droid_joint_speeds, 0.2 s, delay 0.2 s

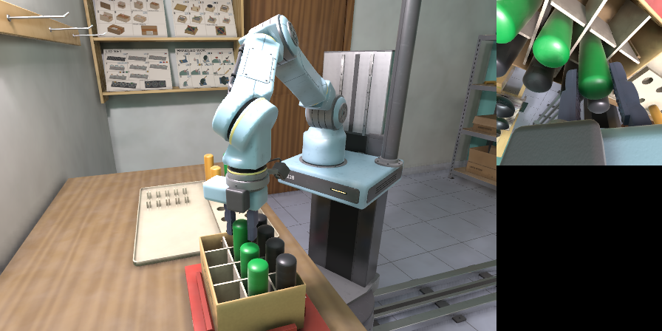R joints -6 55 28 68 -45 75 -1, 664 214 143, -1 1 -100, 26 -97 -1, 30. Torso joints 515. Camera 996 536 427, -68 -66 -33, -69 72 -2

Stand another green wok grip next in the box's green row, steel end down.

[-0.01, 0.03, -0.01, 0.02, 0.01, -0.06, 0.04, 0.66, 0.000]
